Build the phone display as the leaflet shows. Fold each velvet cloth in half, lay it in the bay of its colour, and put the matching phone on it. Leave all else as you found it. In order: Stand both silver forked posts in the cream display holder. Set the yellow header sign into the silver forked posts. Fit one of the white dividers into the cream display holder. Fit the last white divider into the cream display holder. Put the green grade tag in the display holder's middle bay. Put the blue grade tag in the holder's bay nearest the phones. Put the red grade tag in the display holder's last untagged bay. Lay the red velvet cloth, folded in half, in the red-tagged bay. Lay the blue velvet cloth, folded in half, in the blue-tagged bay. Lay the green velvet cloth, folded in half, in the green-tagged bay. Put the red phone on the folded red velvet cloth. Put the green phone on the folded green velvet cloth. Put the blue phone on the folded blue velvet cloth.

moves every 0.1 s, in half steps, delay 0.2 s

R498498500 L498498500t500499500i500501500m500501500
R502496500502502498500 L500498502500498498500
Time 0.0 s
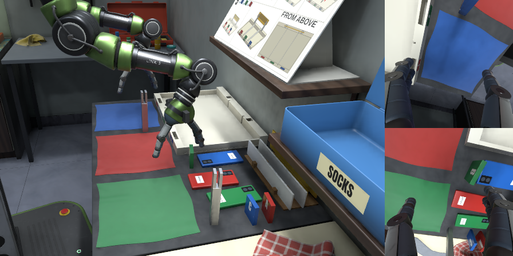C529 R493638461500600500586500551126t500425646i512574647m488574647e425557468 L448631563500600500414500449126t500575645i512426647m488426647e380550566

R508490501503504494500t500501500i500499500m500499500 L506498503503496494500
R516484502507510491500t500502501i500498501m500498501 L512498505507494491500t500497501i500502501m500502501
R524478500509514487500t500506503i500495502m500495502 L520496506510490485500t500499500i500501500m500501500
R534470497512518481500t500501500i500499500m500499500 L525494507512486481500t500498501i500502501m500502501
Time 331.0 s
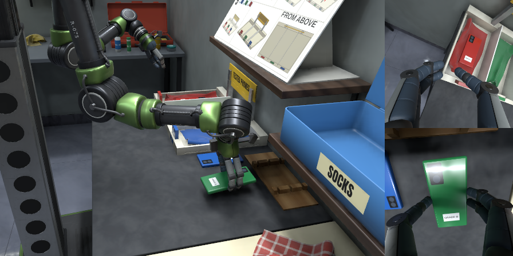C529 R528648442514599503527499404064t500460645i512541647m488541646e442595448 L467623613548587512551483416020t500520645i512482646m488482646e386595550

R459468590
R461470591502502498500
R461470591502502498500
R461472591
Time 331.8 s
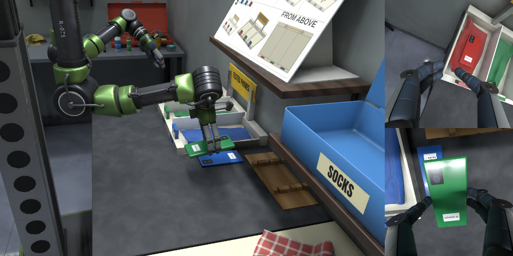C529 R515638472518598503524499403064t500460645i512541647m488541646e424596453 L467623613548587512551483416020t500520645i512482646m488482646e386595550

R474494598
R474496598
R474496598
R476494600
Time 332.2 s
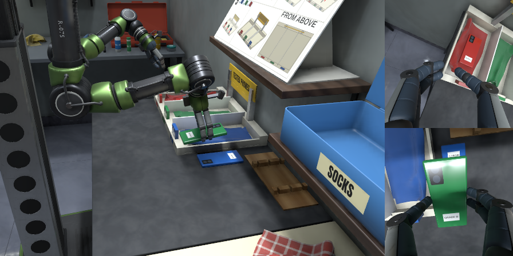C529 R511637488518598503523499403064t500460645i512541647m488541646e422596452 L467623613548587512551483416020t500520645i512482646m488482646e386595550

R476496600
R476496600
R478496600
R480496601
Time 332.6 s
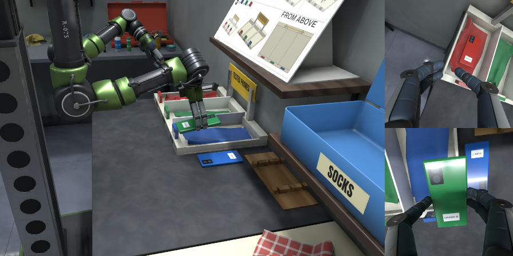C529 R507636505518598503523499403064t500460645i512541647m488541646e424596451 L467623613548587512551483416020t500520645i512482646m488482646e386595550

R486498599
R490500601502500502500
R492500602
R494500602
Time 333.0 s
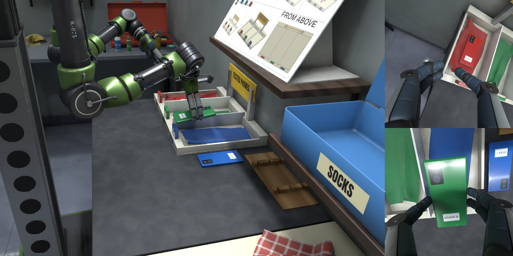C529 R504636522518598503523499403064t500460645i512541647m488541646e429596454 L467623613548587512551483416020t500520645i512482646m488482646e386595550

R494500600
R496502600502500502500
R509510595502500504500
R521520589499502508500
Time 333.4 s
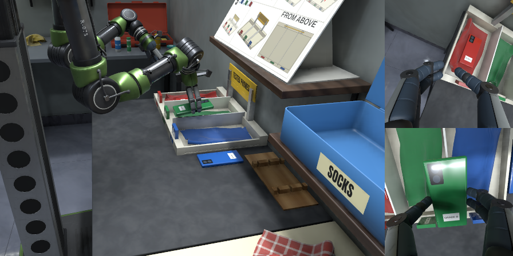C529 R504637539517598503523499403064t500460645i512541647m488541646e436595461 L467623613548587512551483416020t500520645i512482646m488482646e386595550

R537532572499502512500
R547538553497504514500
R549538533497504514500
R548536519495504514500
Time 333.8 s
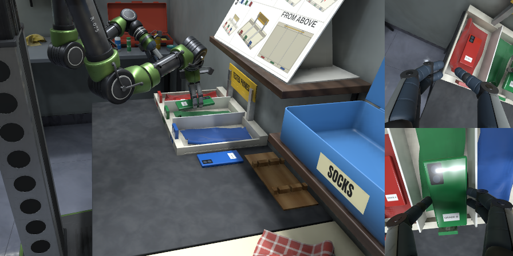C529 R507640554513599502522499403064t500460645i512541647m488541646e445592472 L467623613548587512551483416020t500520645i512482646m488482646e386595550

R539532510497502512500
R529530507497500508500
R520526504
R514520501
